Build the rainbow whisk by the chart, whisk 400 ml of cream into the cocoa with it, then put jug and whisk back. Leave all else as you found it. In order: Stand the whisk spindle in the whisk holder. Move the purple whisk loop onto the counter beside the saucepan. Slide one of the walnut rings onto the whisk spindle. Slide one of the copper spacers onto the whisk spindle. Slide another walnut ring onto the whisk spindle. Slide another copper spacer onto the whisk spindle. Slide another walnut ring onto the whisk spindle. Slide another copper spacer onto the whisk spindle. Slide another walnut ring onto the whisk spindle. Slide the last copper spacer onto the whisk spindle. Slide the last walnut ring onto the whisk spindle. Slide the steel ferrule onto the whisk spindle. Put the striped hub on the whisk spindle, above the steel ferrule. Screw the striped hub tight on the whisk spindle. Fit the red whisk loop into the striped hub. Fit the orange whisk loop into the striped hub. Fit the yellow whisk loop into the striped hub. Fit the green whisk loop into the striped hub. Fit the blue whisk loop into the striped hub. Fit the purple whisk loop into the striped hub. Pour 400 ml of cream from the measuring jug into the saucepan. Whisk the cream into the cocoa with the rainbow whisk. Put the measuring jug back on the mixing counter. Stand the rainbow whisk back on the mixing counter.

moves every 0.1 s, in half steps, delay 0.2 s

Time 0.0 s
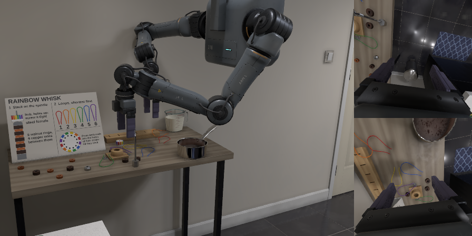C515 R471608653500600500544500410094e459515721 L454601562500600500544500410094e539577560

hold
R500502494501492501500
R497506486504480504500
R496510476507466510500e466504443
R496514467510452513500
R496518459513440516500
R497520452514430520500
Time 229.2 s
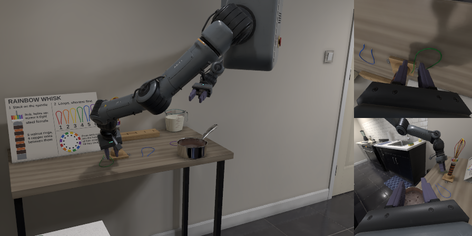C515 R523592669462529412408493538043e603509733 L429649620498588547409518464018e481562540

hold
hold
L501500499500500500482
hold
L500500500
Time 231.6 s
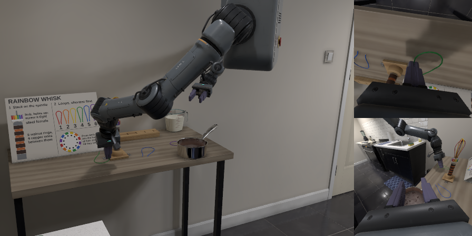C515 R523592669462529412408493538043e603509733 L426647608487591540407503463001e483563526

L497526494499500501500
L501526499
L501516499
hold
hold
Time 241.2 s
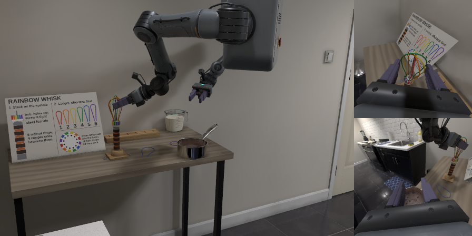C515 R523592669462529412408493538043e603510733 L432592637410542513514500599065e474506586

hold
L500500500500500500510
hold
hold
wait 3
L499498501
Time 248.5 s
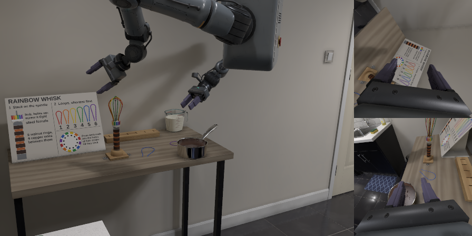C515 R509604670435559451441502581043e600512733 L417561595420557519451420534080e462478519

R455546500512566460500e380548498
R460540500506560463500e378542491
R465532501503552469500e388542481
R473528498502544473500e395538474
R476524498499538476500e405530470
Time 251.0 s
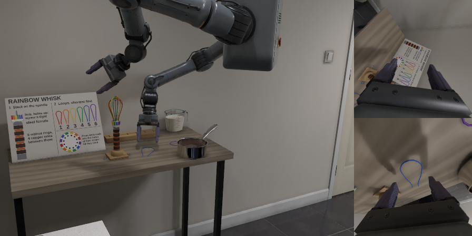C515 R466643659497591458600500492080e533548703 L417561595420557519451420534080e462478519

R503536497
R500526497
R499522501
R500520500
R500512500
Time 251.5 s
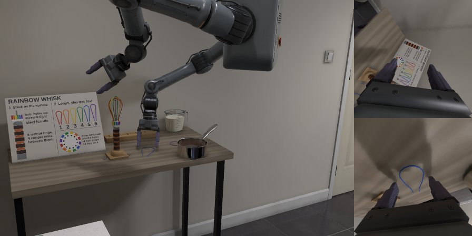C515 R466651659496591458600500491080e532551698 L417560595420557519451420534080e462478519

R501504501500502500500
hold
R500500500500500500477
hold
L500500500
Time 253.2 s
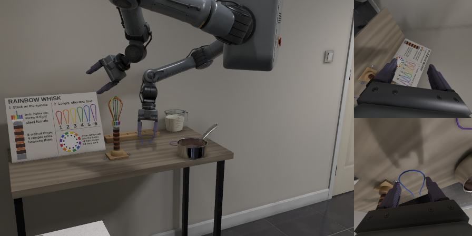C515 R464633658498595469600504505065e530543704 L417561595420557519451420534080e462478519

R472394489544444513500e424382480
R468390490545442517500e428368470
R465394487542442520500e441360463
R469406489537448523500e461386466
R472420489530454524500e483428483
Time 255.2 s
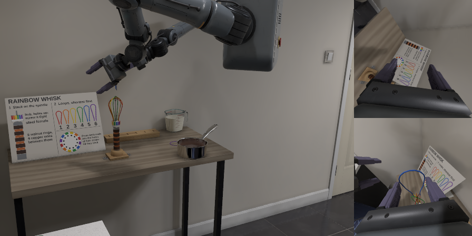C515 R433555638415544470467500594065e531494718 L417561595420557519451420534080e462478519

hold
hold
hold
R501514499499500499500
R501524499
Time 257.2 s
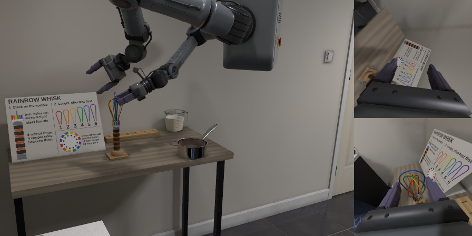C515 R433589637415542468465501594065e527516714 L417561595420557519451420534080e462478519

R499512501
R500516500
R500514500
Re503512500
hold
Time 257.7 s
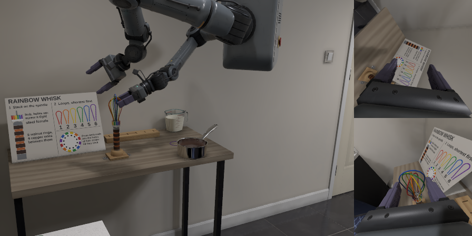C515 R433592638415542468465501594065e526518713 L417561595420557519451420534080e462478519

hold
hold
R499500501
hold
R500500500500500500510
hold
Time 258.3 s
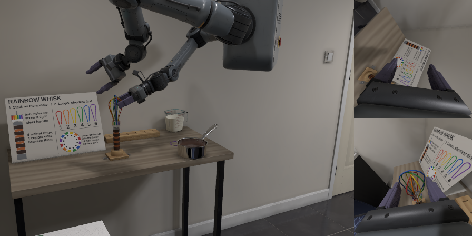C515 R433592638415542468465501594065e527519713 L417561595420557519451420534080e462478519

hold
hold
hold
hold
R496492499
R487478496
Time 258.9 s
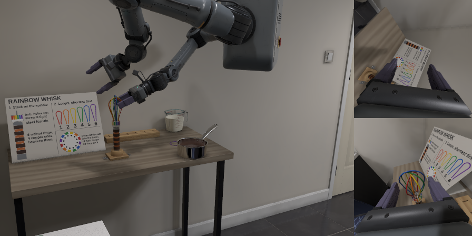C515 R433592638415542468465501594075e527519713 L417561595420557519451420534080e462478519

R482470493
R483470494
R487476496503498500500
hold
R499498499500500500500
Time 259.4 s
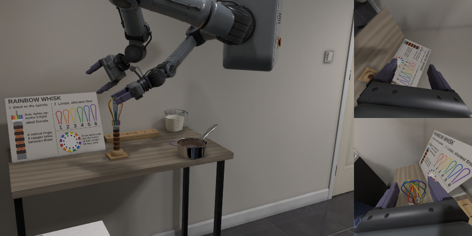C515 R429585636415542468465501594075e525515713 L417561595420557519451420534080e462478519

hold
R500500500500500500478
hold
hold
hold
hold
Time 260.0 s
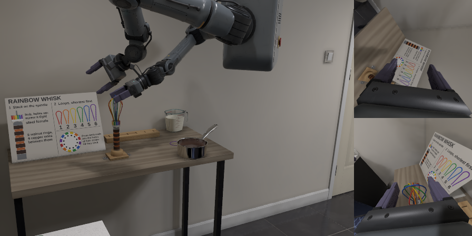C515 R429585636415543468465500594072e525515713 L417561595420557519451420534080e462478519

hold
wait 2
R500508500
R500516500
R503524500
R506532500
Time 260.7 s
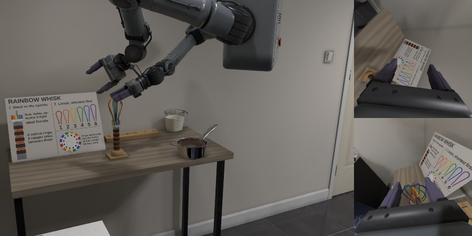C515 R428585636415542468465500594062e525515713 L417560595420557519451420534080e462478519

hold
hold
R510520501
R510508501
R508498500
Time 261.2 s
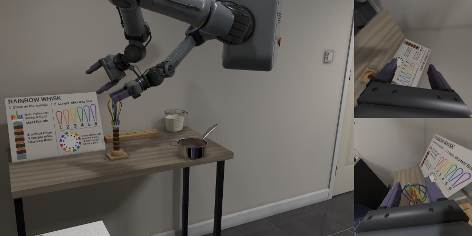C515 R428585636414540468465500594062e525516713 L417561595420557519451420534080e462478519

R503488500
R500486500
hold
R500496500
hold
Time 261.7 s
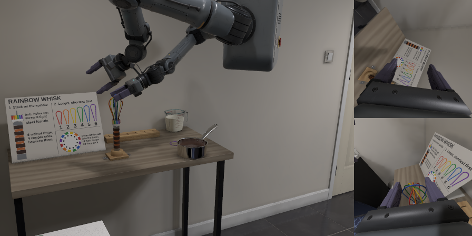C515 R429583636415543468465500594062e526514713 L417560595420557519451420534080e462478519

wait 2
R500504500
R500510500500500500518
R499508499
hold
R500500500
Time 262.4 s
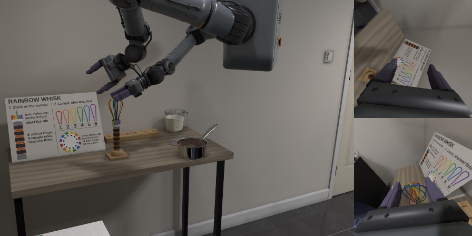C515 R429585636415543468465500594062e526515713 L417561595420557519451420534080e462478519

R501502501
hold
R506500503e501496501
R531490511e518488518
R559484523e539482537
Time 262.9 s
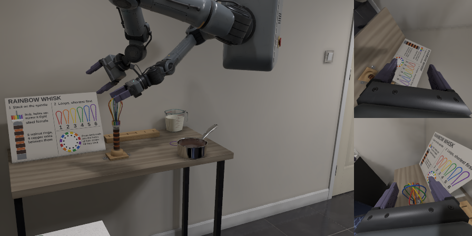C515 R429585636415543468465500594080e526515713 L417560595420557519451420534080e462478519

R579494537501504490500e552478544
R585512546503510480500e552474541
R578540550506516466500
R570570551509520452500
R566582555509522446500
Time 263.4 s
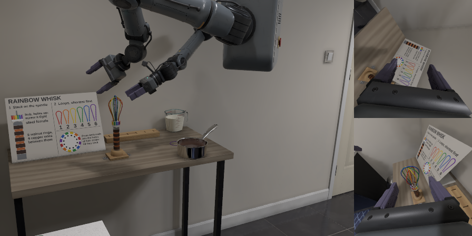C515 R450587647421556475472503596080e538509723 L417561595420557520451420534080e462479519

R570586563510526442500
R575586564509526441500
R576584560507526442500e468496476
R577584558505526439500
R577582558502524439500
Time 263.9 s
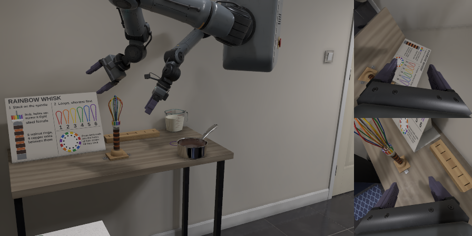C515 R470610663457590494496504600080e534506721 L417560595420557519451420534080e462478519

R580582556496524439500
R580578553495526441500
R576574551492526443500
R570568546492524446500
R561556538492520455500
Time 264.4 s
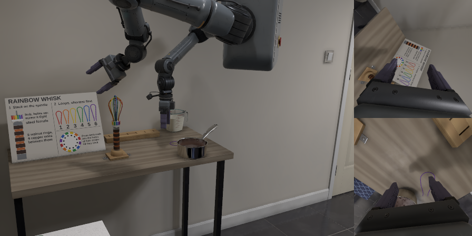C515 R491632677510599494522504597080e529515716 L417561595420557519451420534080e462478519

R547544530493516465500
R534532523497510475500
R523520514499506484500
R510510507499504493500
hold
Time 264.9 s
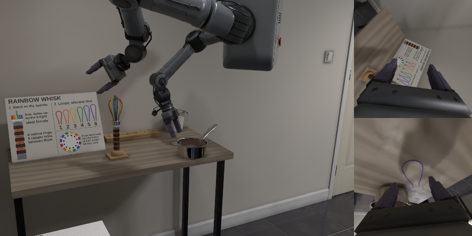C515 R503643685539591485536500593080e525525710 L417561595420557519451420534080e462478519

R500500500
hold
R500502500
R499520499
R500538497
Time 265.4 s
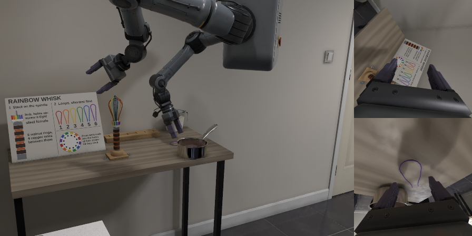C515 R504643685539591484537500593080e525525709 L417561595420557519451420534080e462478519

R501536496501498499500
R499526499
R497522500500500500500
R501520501
R501512501
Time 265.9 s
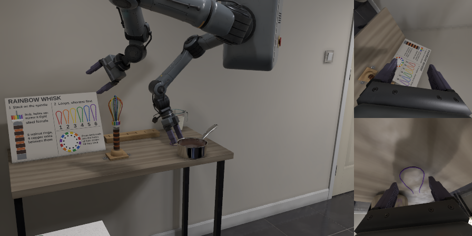C515 R503652685540590485536500593080e523531704 L417560595420557519451420534080e462478519

hold
hold
R500500500500500500477
hold
hold
hold
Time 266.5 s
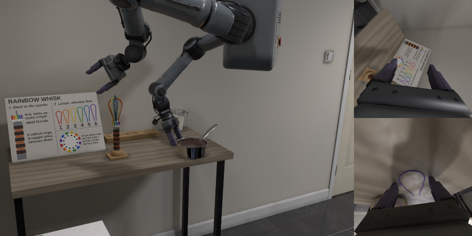C515 R504653685540590485536500593080e523533703 L417561595420557519451420534080e462478519

hold
hold
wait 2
R499464499
R494430497500498503500
R479418493501490513500
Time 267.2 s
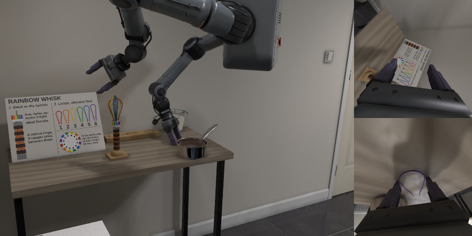C515 R504650684540590485536500593065e523530705 L417561595420557519451420534080e462478519

R463418480500482523500
R445416467500474534500
R428414461501468544500
R421412457501464547500
R420410453500464548500
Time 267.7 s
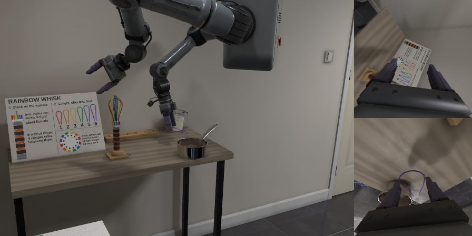C515 R491627678517598492516505599065e528513716 L417561595420557520451420534080e462478519

R421410452498464549500
R421408452497466548500e517454514
R420406450493466547500e521462516
R421404449487464547500e527474519
R422402447484464547500e531482520
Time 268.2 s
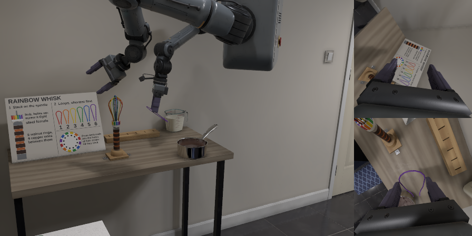C515 R469601665474596488479506598065e533500720 L417561595420557519451420534080e462478519

R424402446480466545500e528488517
R425400444476466544500e528500517
R427400443474464542500e521506513
R428400444474464542500e508512506 Le500496503
R430400446473464541500e496516499
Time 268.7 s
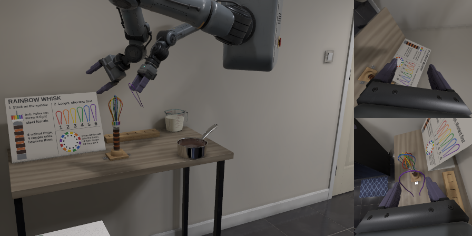C515 R448573650446573458445507583066e540497724 L417561595420557520451420534080e462479519

R438412452474468537500e486516491
R452434460479472530500e483518491
R469476474486482520500e483522494
R483514489493492510500
R497522494
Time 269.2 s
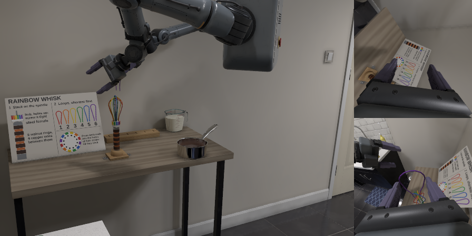C515 R433553638443545431423500564066e536501722 L417560595420557519451420534080e462478519

R500508500499500501500
hold
hold
R500512500
R501524501
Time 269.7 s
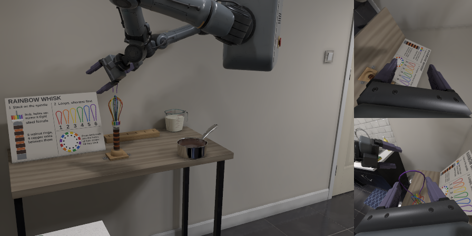C515 R432556638443543430423500563066e536503722 L417561595420557519451420534080e462478519

R501530501
R501534501
R500544500
R500554500
R501560499
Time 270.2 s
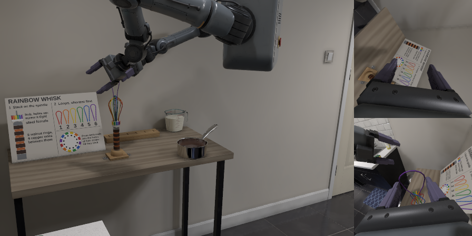C515 R432565638443543430423500563066e535508721 L417561595420557519451420534080e462478519

R500562500
R500560500
R500558500
R500552500e492520489
R500542500
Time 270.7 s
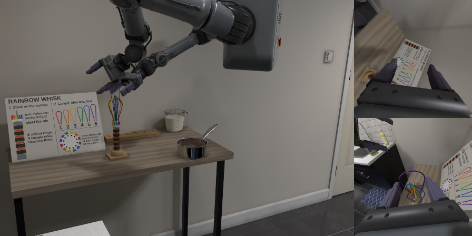C515 R432582638443543430423500563066e533517718 L417561595420557519451420534080e462478519

R500522500
hold
hold
hold
hold
hold
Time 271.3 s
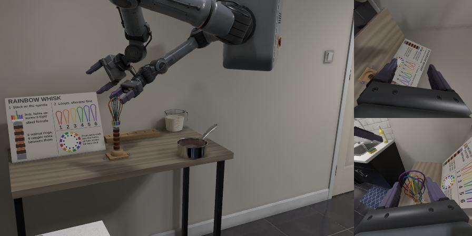C515 R432587638443543430423500563066e532519717 L417561595420557519451420534080e462478519

R500504503503496500500
R500510503503494500500
R500514500
R500516500
R500512500
hold
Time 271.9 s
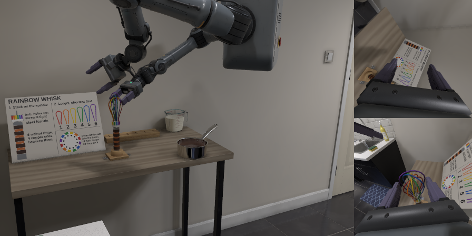C515 R432590638445544429421499561066e531520716 L417561595420557519451420534080e462478519

hold
hold
R500500500500500500510
hold
hold
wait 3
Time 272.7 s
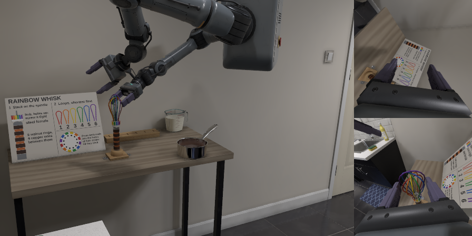C515 R432591638445544429421499561074e531521716 L417561595420557519451420534080e462478519

R497492497
R492478489
R487468484499500501500
R489468486497500500500
R493478490
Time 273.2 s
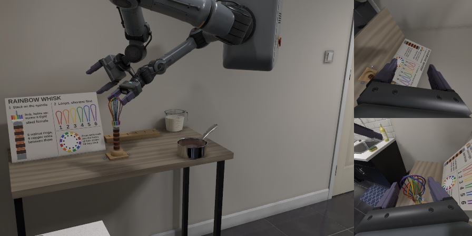C515 R431587636444543429421499561076e530519715 L417561595420557519451420534080e462478519

hold
R499498499
R500500500500500500478
hold
hold
hold
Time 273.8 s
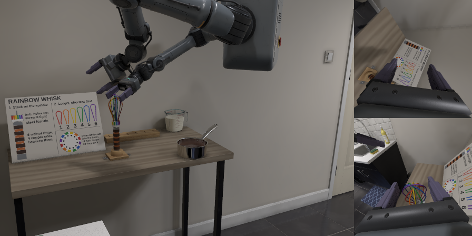C515 R430584635445543429421500561076e529518715 L417561595420557519451420534080e462478519

hold
hold
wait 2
R500508500
R500516500
R501524501
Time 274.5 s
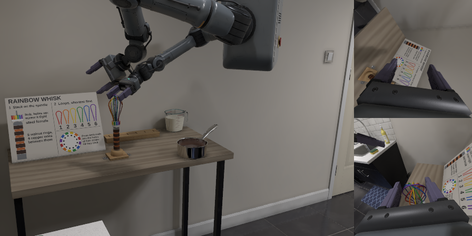C515 R430584635444543429421500561062e529518715 L417561595420557519451420534080e462478519

R504530501
R506532500
R507528501
R508518503
R508508503
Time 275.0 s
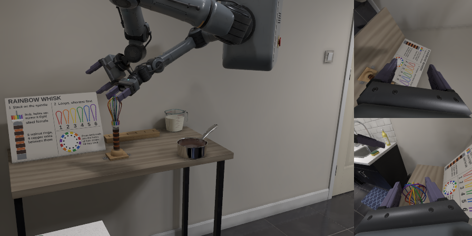C515 R429584635444540427421500561062e529520715 L417560595420557519451420534080e462478519

R506496500
R503488500
R500486500
hold
hold
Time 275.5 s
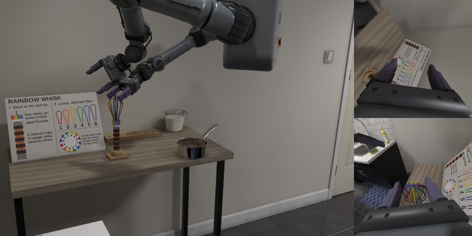C515 R430583635444543429421500561062e529517716 L417561595420557519451420534080e462478519

R500496500
hold
hold
hold
hold
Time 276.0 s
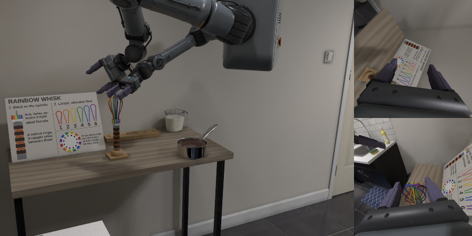C515 R430582635444543429421500561062e529517716 L417561595420557519451420534080e462478519

hold
R500504500
R500512500500500500518
hold
hold
R499500501
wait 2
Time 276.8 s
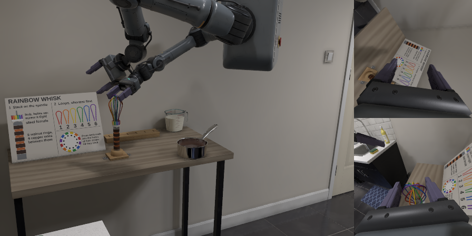C515 R430584635444543429421500561076e529518715 L417561595420557519451420534080e462478519

R503500503
R515494518
R527486535
R535482547
R537480548
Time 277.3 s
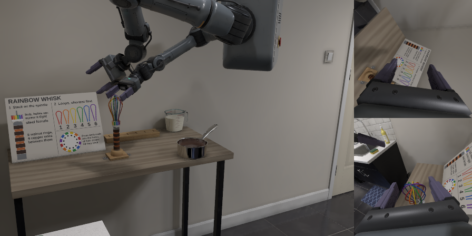C515 R432583638444543429421500561080e533517718 L417560595420557519451420534080e462478519

R530486538
R520492526
R508494511
hold
R500500500
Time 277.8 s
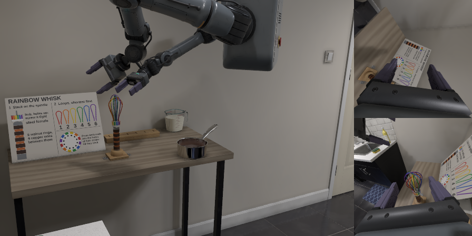C515 R440579648444543429421500561080e541513725 L417561595420557519451420534080e462478519

hold
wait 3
R500502500
hold
hold
hold
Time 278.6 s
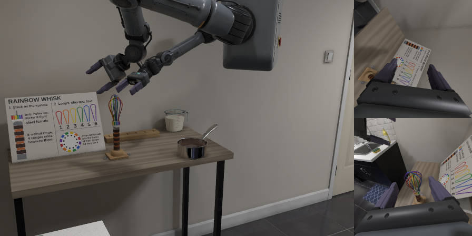C515 R440579648444543429421500561080e541514724 L417561595420557519451420534080e462478519

B499497499
B494491495
B488482490
B482472484
B476464480
B472457476
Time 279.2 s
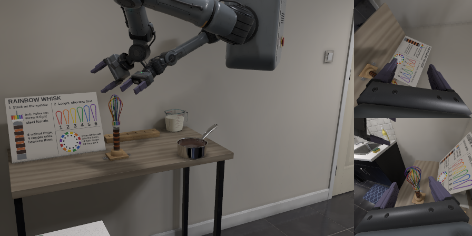C515 R448579657442543430423500564080e552514731 L424560604421557522452420535080e467478528

B468452473
B466449472
B465447471
B465447470
B466448471
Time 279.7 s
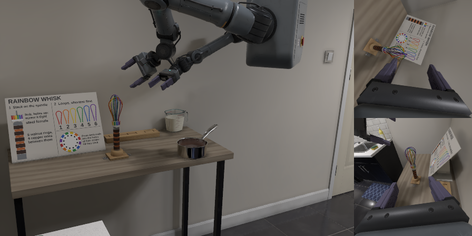C515 R482579688436543437430500571080e593514751 L453561639424557530455420540080e487478558

B468452473
B471457476
B476464480
B482472484
B487481489
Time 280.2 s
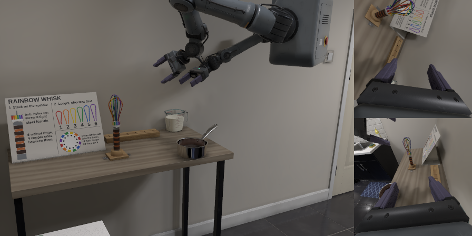C515 R518579715430543443437500578080e634514766 L484561668427557537459420544080e509478584

B493490494
hold
hold
hold
hold
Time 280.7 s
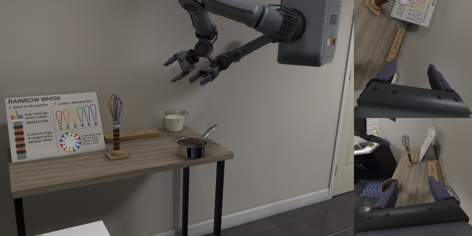C515 R525579719428543445439500579080e643514768 L490560674428557539461420545080e514478589

hold
hold
hold
R500504500 L500504500
R500514500e500514500 L500514500e500514500
R500528500e500528500 L500526500e500528500
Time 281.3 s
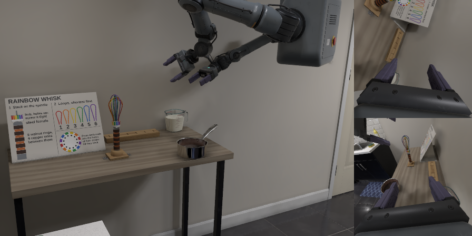C515 R525579720428543445439500579080e643514768 L490561674428557539461420545080e514478589

R501540499e500538500 L501540499e500538500
R500548500e499544499 L500548500e499546501
R500548500e499546499 L500548500e499546501
R500542500e500540500 L500542500e500540500
R500542500e500540500 L500542500e500540500
